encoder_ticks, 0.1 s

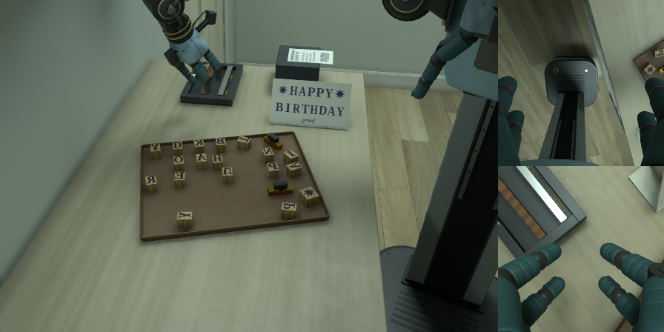R joints 6 123 -56 86 -53 77 72, 171 -634 102, -41 12 -91, 30 95 -1, 34, tips 19 -25 131, 19 25 131, -19 25 131, -19 -24 131. L joints 125 -1 -93 71 -55 98 -17, 404 -80 326, 0 0 -100, 0 -100 0, 112, tips 19 66 131, 19 -66 131, -19 -66 131, -19 66 131. Torso joints 646. Base. Camera 1010 -82 629, -70 -37 -61, -47 88 1
2115,3450,1412,3021,1446,2926,2872,34,19,-25,131,19,25,131,-19,25,131,-19,-24,131,3472,2035,989,2853,1417,3161,1859,112,19,66,131,19,-66,131,-19,-66,131,-19,66,131,646,0,0,2048

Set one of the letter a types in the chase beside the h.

2030,3396,1588,2990,1496,2992,3110,34,19,-25,131,19,25,131,-19,25,131,-19,-25,131,3472,2035,989,2853,1417,3161,1859,112,19,66,131,19,-66,131,-19,-66,131,-19,66,131,646,0,0,2048
